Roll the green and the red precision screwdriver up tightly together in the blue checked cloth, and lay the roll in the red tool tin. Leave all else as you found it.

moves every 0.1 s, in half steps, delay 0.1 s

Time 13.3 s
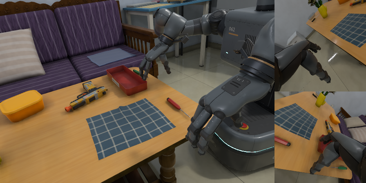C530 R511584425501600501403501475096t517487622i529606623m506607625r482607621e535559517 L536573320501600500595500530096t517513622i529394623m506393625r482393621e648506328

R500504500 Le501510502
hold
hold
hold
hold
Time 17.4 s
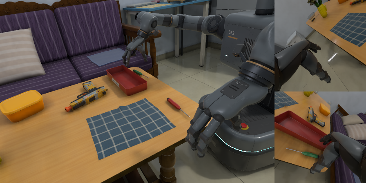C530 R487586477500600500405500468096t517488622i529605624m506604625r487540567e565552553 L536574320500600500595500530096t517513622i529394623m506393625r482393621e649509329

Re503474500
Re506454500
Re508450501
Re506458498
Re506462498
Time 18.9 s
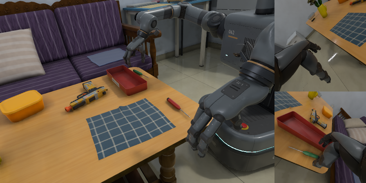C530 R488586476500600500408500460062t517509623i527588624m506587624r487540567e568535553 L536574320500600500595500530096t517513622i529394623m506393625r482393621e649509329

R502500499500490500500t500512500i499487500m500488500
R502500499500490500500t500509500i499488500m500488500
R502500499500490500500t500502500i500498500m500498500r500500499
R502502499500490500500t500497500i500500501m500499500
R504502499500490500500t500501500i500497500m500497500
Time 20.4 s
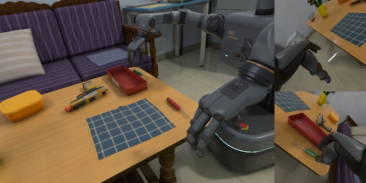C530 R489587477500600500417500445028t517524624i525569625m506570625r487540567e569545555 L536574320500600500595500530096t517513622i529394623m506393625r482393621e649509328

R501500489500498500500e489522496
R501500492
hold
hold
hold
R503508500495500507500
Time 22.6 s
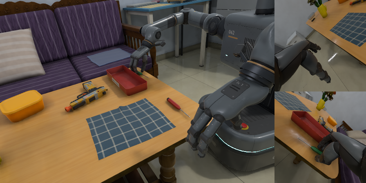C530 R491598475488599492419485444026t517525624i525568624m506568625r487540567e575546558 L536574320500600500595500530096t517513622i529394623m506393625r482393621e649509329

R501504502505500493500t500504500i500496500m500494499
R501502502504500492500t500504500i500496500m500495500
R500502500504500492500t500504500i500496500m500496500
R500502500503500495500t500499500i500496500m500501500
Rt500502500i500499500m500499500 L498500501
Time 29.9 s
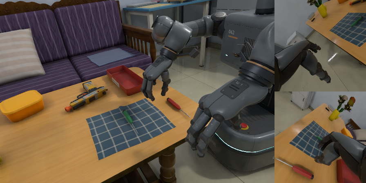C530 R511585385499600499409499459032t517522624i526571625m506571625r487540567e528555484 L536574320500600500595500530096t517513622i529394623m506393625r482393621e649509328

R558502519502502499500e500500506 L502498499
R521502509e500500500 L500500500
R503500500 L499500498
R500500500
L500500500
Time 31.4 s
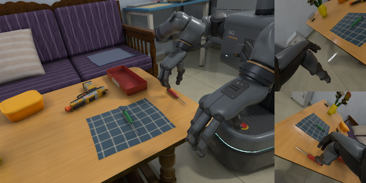C530 R526586407500600500408500461032t517522624i526571625m506571625r487540567e530558502 L536574320500600500595500530096t517513622i529394623m506393625r482393621e649509329

R504500515
hold
hold
R500520497502502499500
R502540496502504499500
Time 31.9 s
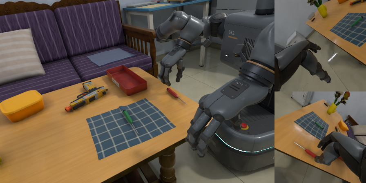C530 R527586411500600500408500460032t517522624i526571625m506571625r487540567e531558507 L536574320500600500595500530096t517513622i529394623m506393625r482393621e649509329

R502544496500504500500
R503538497
R502532499
R500528500
R500520500
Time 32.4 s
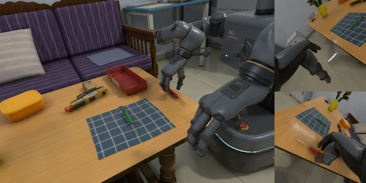C530 R528596411501600500408501462032t517522624i526571625m506571625r487540567e531562506 L536574320500600500595500530096t517513622i529394623m506393625r482393621e649509329

R500516500
hold
hold
hold
R500504500t500505500i500495500m500494500
R499502498
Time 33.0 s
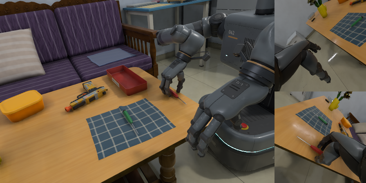C530 R528599410500600500408501462032t517522624i526571625m506571625r487540567e531563507 L536574320500600500595500530096t517513622i529394623m506393625r482393621e649509329

Rt500506500i500495500m500494500
R497502500t500506500i500495500m500494500
Ri500495500m500494500
Rt501506500i499495500m500494500
Rt501507500i499494500m500494500
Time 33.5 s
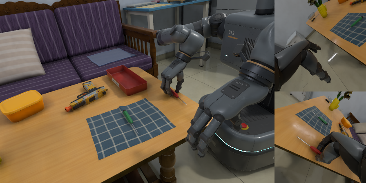C530 R528599410501600500408501462017t516528624i525562625m506561625r487540567e531563507 L536574320500600500595500530096t517513622i529394623m506393625r482393621e649509329

Rt501507500i499494500m500494500
Rt501504499i500499500m500498499
Rt501509497i500498498m500497497r500500499
Rt501514496i500496498m500495497r500500497
Rt501516495i500494498m500494497
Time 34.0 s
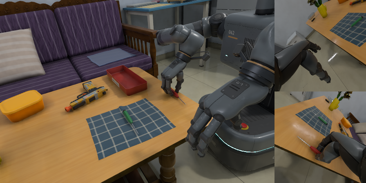C530 R528599410501600500408501462013t517529624i525560625m506558625r487540566e531563507 L536574320500600500595500530096t517513622i529394623m506393625r482393621e649509329

R498500501r500500497
R497486500m500493497r500500497
R495468497t501513496i499493498r500500497e498494488
R486454486r500500497e493486485
R471452475500498500500e491476476
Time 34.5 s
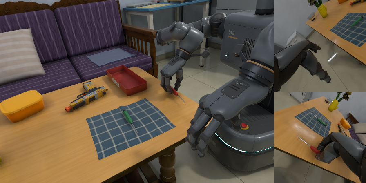C530 R527595410501600500408501462012t516531624i525560625m506558625r487540561e531562506 L536573320500600500595500530096t517513622i529394623m506393625r482393621e649509329

R451456460500496500500r500501497e490478466
R435466447500496500500e491484455
R425480438500494500500e493490445
R417490432498494501500r500501499
R412500430498494501500
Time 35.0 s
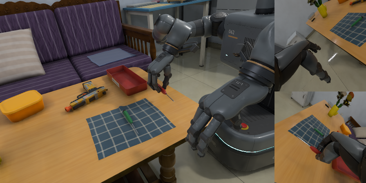C530 R511586397501600501409502458012t516530624i525559625m506558625r487541558e529557495 L536573320500600500595500530096t517513622i529394623m506393625r482393621e649509329

R412506430498494501500
R415518433498494501500r500501499
R423526439500494503500e507506434
R452518465
R483506489
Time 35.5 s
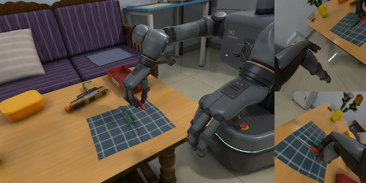C530 R490590379501600502412502453012t516530624i525559625m506558625r486543557e529555478 L536574320500600500595500530096t517513622i529394623m506393625r482393621e649509329

hold
hold
hold
hold
R504516502497500503500
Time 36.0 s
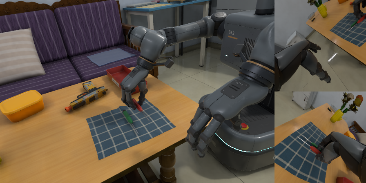C530 R489590379500600501412501453012t516530624i525559625m506558625r486543556e530556476 L536574320500600500595500530096t517513622i529394623m506393625r482393621e649509329

R507530499495500504500
R506534500495498504500 L500500500
R506530500
R503524500
R502520499
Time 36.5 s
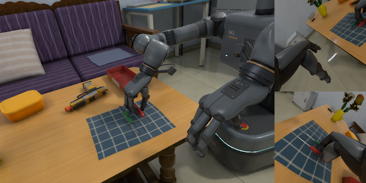C530 R490596379498600498412497453012t516530624i525559625m506558625r486543556e530560479 L536574320500600500595500530096t517513622i529394623m506393625r482393621e649509329

hold
hold
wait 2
Rt502510498i500495498m500495498
R500498500t501503499i500498499m500498499
R501490502t500499500i500501500m500501500
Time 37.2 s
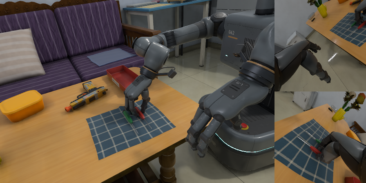C530 R490599379498600498412497453012t516530624i525559625m506558625r486543556e530561479 L536574320500600500595500530096t517513622i529394623m506393625r482393621e649509329

R503482503i500501500m500502500
R501472504t500499500i500502500m500502500
R499466508t500498500i500503500m500502500
R499458514t500495500i501507500m500507500r500499502
R496454517t500497500i501505500r500499505
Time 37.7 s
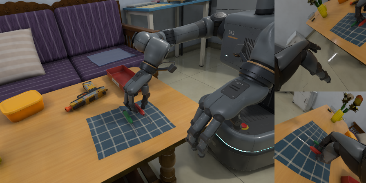C530 R490594380498600498412497453017t516528624i525562625m506561625r486543556e529558480 L536574320500600500595500530096t517513622i529394623m506393625r482393621e649509329

R497470513t501500500r500498506
R498490504r500498506
R500500500r500499505
hold
Rr500500502
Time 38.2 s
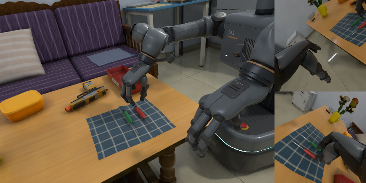C530 R489587382498600498412497453025t517526624i525567625m506567625r487540564e529555481 L536574320500600500595500530096t517513622i529394623m506393625r482393621e649509329

hold
Ri500501501
Rt499493501i501509502m500504500r500500503
Rt499480502i502522502m500516502r500499519
Rt500468500i503532499m500527502r499521546
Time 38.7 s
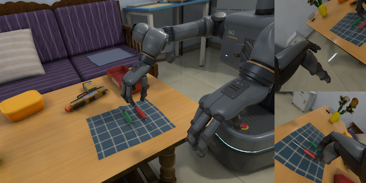C530 R490587382498600498412497453028t517525624i526570626m506568625r487540567e529555481 L536574320500600500595500530096t517513622i529394623m506393625r482393621e649509329

Rt501470497i503529496m500529500r496554550
Rt501480496m500521498r495558533
Rm500514497r496541508
Rt500496499r498521498
Rr499511498
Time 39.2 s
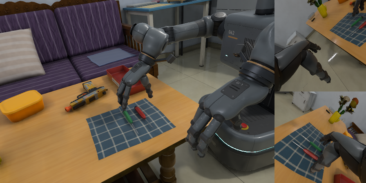C530 R490587382498600498412497453096t517489622i529606623m506604625r483596623e529555481 L536574320500600500595500530096t517513622i529394623m506393625r482393621e649509329

Rm500501500
L500502506
L497508521502496496500e495522481
L493512542503492495500e489546462
R498500501 L488510554500488497500e483562454
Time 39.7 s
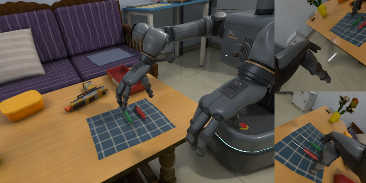C530 R490587382498600498412497453096t517487622i529606623m506607624r482607621e529555481 L536574322502600500595498531096t517513622i529394623m506393625r482393621e648511327

L486502558498486501500e476566455
Re500504497 L486494548498486504500
L490492532500490506500
L496496514
R502498499
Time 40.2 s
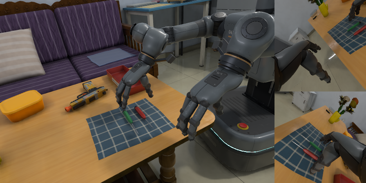C530 R489587382498600498412497453096t517487622i529606623m506607625r482607621e529556481 L533575335500600500591500542096t517513622i529394623m506393625r482393621e643525317

hold
hold
R503504513t500501500i499495501m500498500r500499500 L489510517500502500500t500498501i500501501m500501500r500502500
R506506523500498500500t500507502i499487502m500493500r501493500 L476520533499506498500t500493502i499507501m500507500r501507500
R506508529502496499500t500511501i498484501m500488500r501489500 L468524540500506500500t500489502i499511501m500511500r501512500
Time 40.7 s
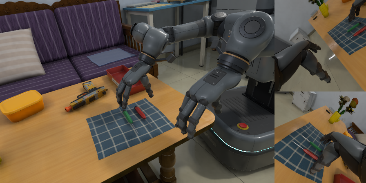C530 R490587383498600498412497453096t517488622i529605623m506607624r482606621e529556482 L532575336500600500591500541096t517513622i529395624m506393625r482394621e641529316

R509506529t500515501i499487500m500488500r501489500 L467522541500506500500t500489501i499514501m500511500r501512500
R510506528500496497500t500512500i499489500m500488500r501489500 L469522541498506501500t500488500i499512500m500511500r501512500
R509506526t500512500i499487500m500488500r501489500 L469524541500508500500t500490500i499511500m500512500r501512500
R508506528502496499500t500513500i499488500m500488500r501489500 L471524540500508500500t500489500i499511500m500512500r501512500
R509506526502496499500t500512500i500495500m500488500r501489500 L472526539500506500500t500488500i499511500m500512500r501512500
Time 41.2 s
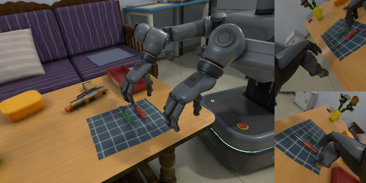C530 R492589390499600498413498450067t517504624i527585625m506590625r483591621e529558490 L524581346500600500593500536071t517497624i527412625m506409625r484410621e625550311

R509506526502496499500t499500500m500499500r501490500 L472526539500506500500t500490500i500505500m500507500r500505500
R509506526502496499500t500507499i500494499m500498499 L470524539500506500500t500497500i500504500m500505500r500505500
R508508528t499500500i500498500m500497500r500499500e505514527 L471528537498506501500t500498500m500504500
R509506526500496500500t500504500r500499500 L476530533498506501500t500501500i500501500m500501500
R506504516t500500501i500501500m500499500 L485518520t500493499i500505499m500502499
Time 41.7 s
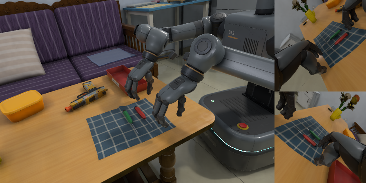C530 R494591397499600499415499447044t517516623i526574624m506580624r485576621e529560498 L516587357500600500595500531045t517485624i526423625m506423625r485423621e612559313

Rt501513498i499494499m500498499 L495506507t500498500i500501500m500501500
R500500500t500501500i500501500m500498500 Lt500495500i500503500m500502500
Ri500502501 Lt500501500i500498500m500501500
L500500500m500499500
R496510501i500501500 L493510498502500499500m500499500
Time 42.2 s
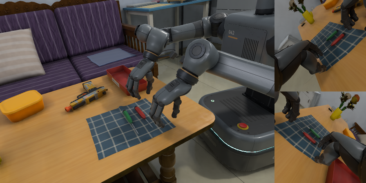C530 R495592400499600499416499446038t517521623i526574625m506575624r485576621e530561500 L514591360500600499596500529038t517480624i526427625m506426625r485425621e610561314

R488520502502498499500 L485520494503500497500
R487526503 L482524494503500497500
R490522503 L485522497
R493518504 L492520499
R496516501 L497518500
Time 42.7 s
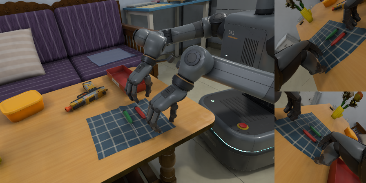C530 R493596400500600500416500445040t517519624i526575625m506575624r485576621e530562501 L510595359502600501596498529041t517482624i526425624m506425625r485425621e608564315

R500514500 L500516500
R500514500 L500512500
L500508500
R500504500
L500506500
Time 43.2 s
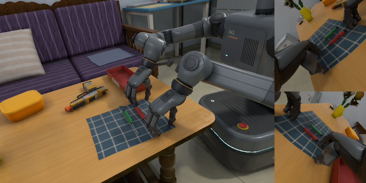C530 R492599400500600500416500445040t517518624i526575625m506575624r485576621e530564501 L510598359501600501596499529040t517482624i526425624m506425624r485425621e608565315

hold
hold
R497496497 Li500499501
R496490495 Lt499499500m500499501
R495490494
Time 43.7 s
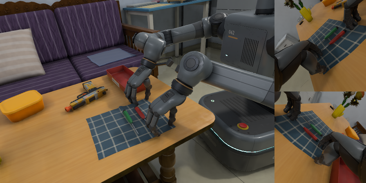C530 R492599400500600500416500445040t517518624i526575625m506575624r485576621e530563501 L510598359501600501596499529040t517482624i526426624m506425624r485425621e608565315

R493500495
R495510497
R497516497 Lt501500500i500498500
R499512498
hold
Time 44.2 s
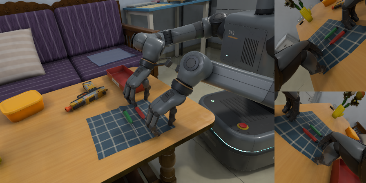C530 R491599399500600500416500445041t516518624i526575625m506575624r485576621e530563499 L510598359500600501596499529039t516481624i526426625m506425625r485425621e608565315

hold
R502508499t501501500 L502508499
Rt501502500i500499500m500499500r500498500 Lt500499500i500501500m500501500r500501500
R499508498t501506500i500495500m500495500r500494500 L499508498t500495500i500505500m500505500r500505500
R497508497t501505500 L497508500502500496500
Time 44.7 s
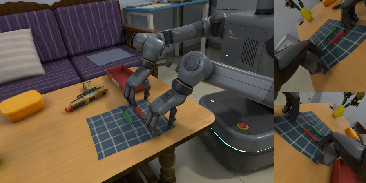C530 R491599399500600500416500445040t516518624i526575625m506575624r485575621e530563499 L510598359500600501596499528040t517481624i526425625m506425625r485425621e608565315

R495508497i500495500m500495500r501494500 L496510498t500496500i499505500m500505500r500505500
R493508495498500501500t501505500i500495500m500495500r501494500 L496510498500500497500t500496500i499506500m500505500r500505500
R493508495i500495500m500495500r501494500 L496510498t500496500m500505500r500505500
R493508495t501506500i500495500m500495500r501494500 L494510500t500496500i499506500m500505500r500505500
R493510495t501507500i500495500m500495500r501494500 L494510500500500500500t500496500i499506500m500505500r500505500
